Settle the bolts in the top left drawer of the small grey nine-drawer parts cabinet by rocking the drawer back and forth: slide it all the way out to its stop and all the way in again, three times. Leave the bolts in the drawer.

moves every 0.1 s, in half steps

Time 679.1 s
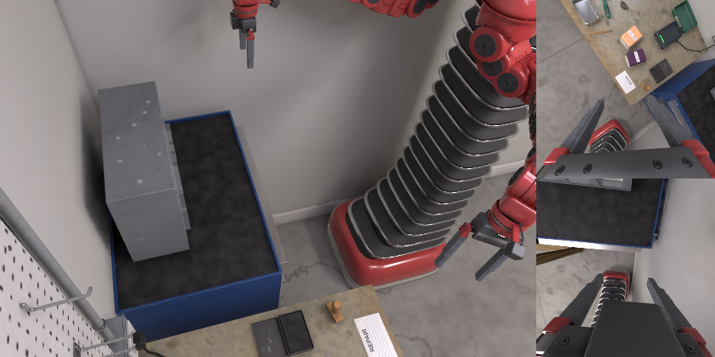C553 R492704521500600500474500597080e539641534 L604707351474595482405478522080e651654402

R505498504 L502496504
R505502504 L502500504
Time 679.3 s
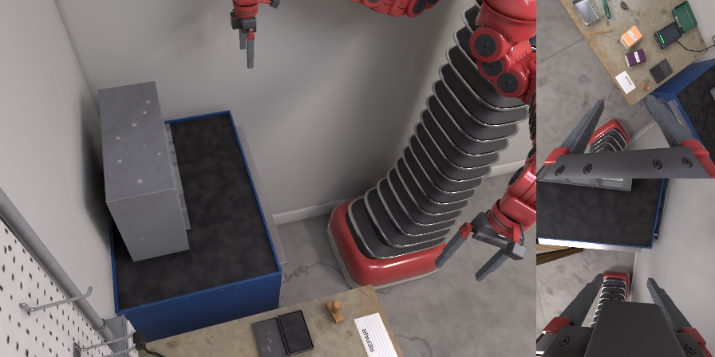C553 R492704521500600500474500597080e539641534 L604707352474595483405478522080e651654402

R505512504e499512502 L502510504e496512499
R505526504e499528502 L502524504e496526499
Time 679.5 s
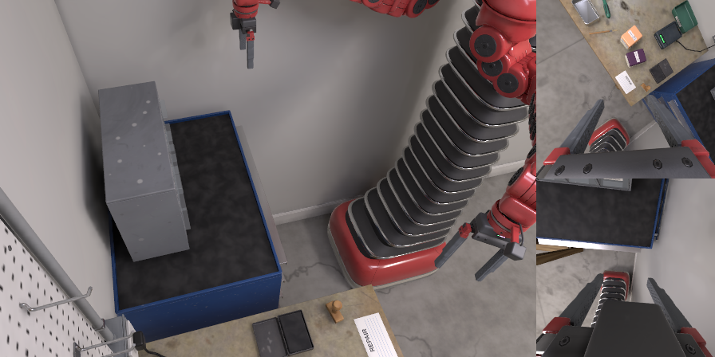C553 R492704521500600500474500597080e539641534 L604707352474595483405478522080e651654402

R505542504e499544502 L502540504e496542499
R505554504e498556499 L502552504e496554499
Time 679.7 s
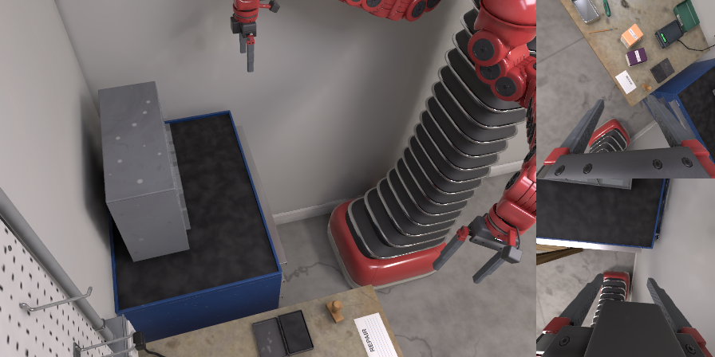C553 R492708521500600500474500597080e539644534 L604711352474595483405478522080e651657402

R505564504e501568496 L502562504e497560500
R505566504e501568496 L503564503e497564500
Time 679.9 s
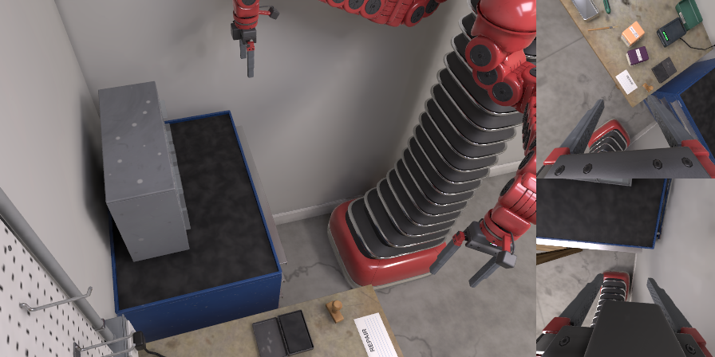C553 R492712521501600500474500597080e539650534 L604715352474595483405478522080e651662402

R503564503e500566497 L503564503e497564500
R503556503e500556500 L503556503e496558499
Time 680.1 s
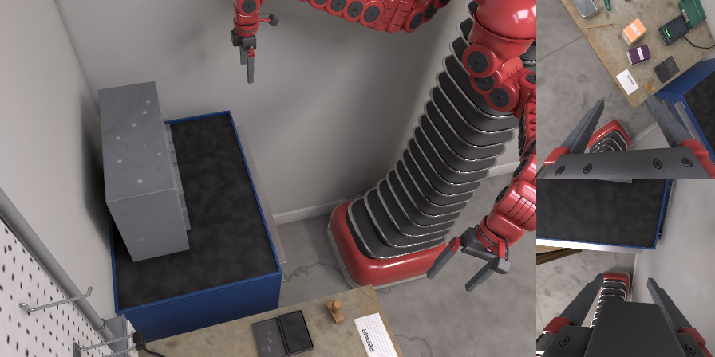C553 R492719521500600500474500597080e539656533 L604722352474595483405478522080e651667402

R503554503e499552502 L502554504e496556499
R505554504e499552502 L502554504e496556499
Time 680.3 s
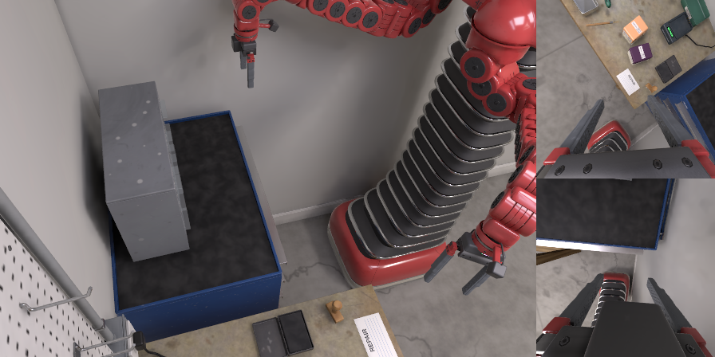C553 R492722521500600500474500597080e539660533 L604725352474595483405478522080e651672402

R505556504e499552502 L502554504e496558499
R505558504e499556502 L503558503e497560497
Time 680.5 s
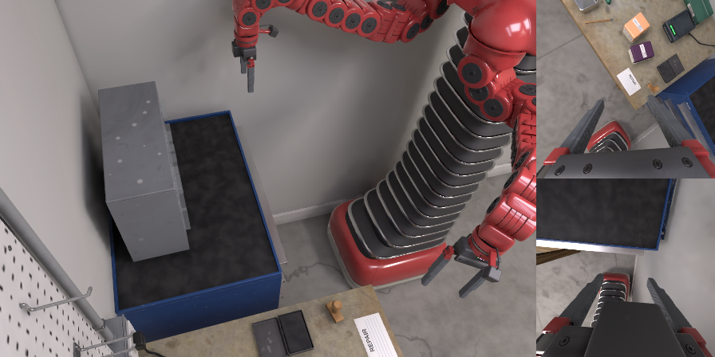C553 R492727521500600500474500597080e539665533 L604730352474595483405478522080e651676402

R503556503e499554502 L502556501e497558497
R502554504e499552502 L502554501e496556499
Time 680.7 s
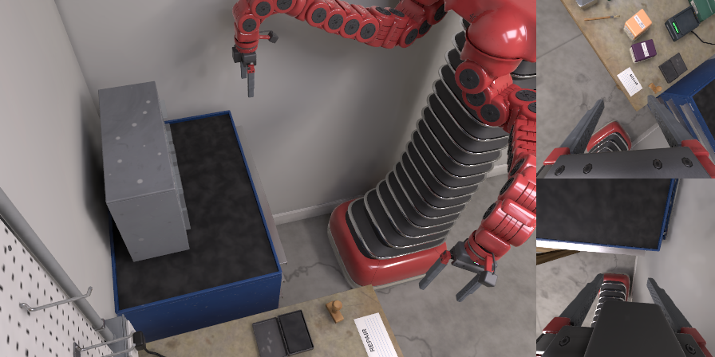C553 R492733521500600500474500597080e539670533 L605736352474595483405478522080e651681402

R502550504e499548502 L500550503e496550499
R503548505e499546502 L502546504e497548500
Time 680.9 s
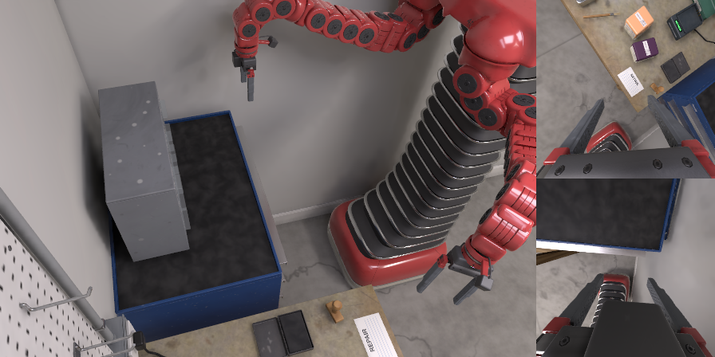C553 R492737521500600500474500597080e539674533 L604740351474595483405478522080e651685402

R505548504e499546502 L502546504e497548500
R505548504e497546503 L502546504e498550499
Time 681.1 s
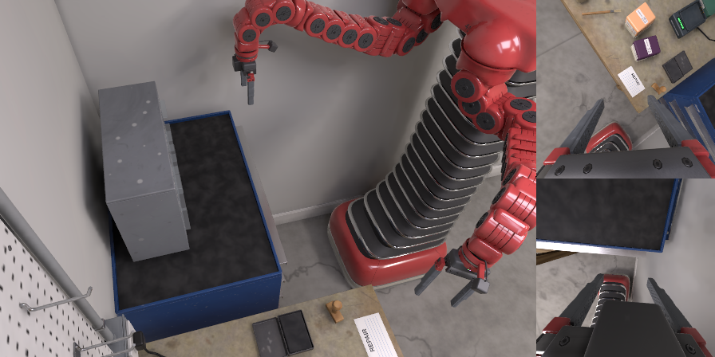C553 R492740521500600500474500597080e539678533 L604743352474595483405478522080e651689402

R503544503e499542504 L503544503e497548497
R503534503e498528509 L502534504e497542497
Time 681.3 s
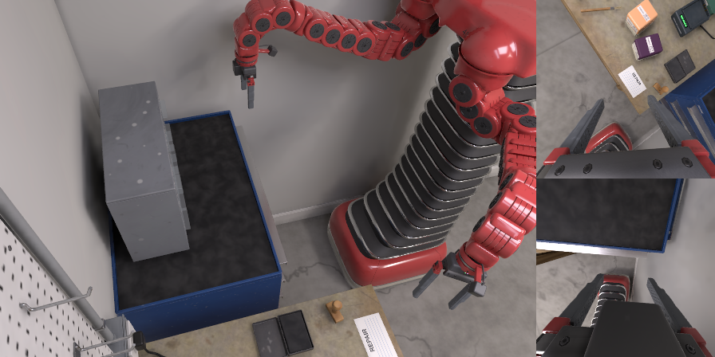C553 R492744521500600500474500597080e539682533 L604747352474595483405478522080e651693402

R503520503e499514507
L502506504
